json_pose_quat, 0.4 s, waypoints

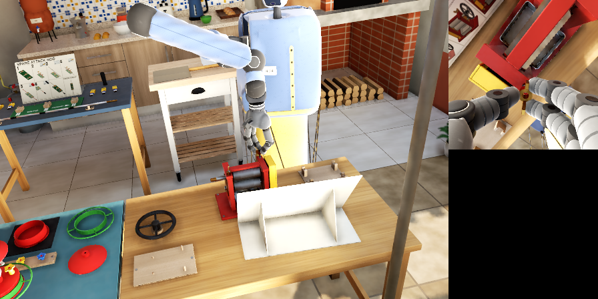R 574 -113 229, 1 1 -100, -64 -77 -1, 7, tips 0 -16 177, 15 15 178, -15 13 178. Base. Camera 1887 -82 1039, -85 -11 -52, -7 99 -11
{"arm": {"position": [0.574, -0.113, 0.229], "rotation": [0.004, -0.940, 0.341, -0.004], "gripper": 0.007, "thumb": [0.000, -0.016, 0.177], "index": [0.015, 0.015, 0.178], "middle": [-0.015, 0.013, 0.178]}, "base": [0.000, 0.000, 0.000]}

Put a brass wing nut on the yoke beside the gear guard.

{"arm": {"position": [0.574, -0.114, 0.221], "rotation": [0.005, -0.940, 0.341, -0.004], "gripper": 0.000, "thumb": [0.000, -0.009, 0.174], "index": [0.015, 0.011, 0.176], "middle": [-0.015, 0.008, 0.176]}, "base": [0.000, 0.000, -0.001]}
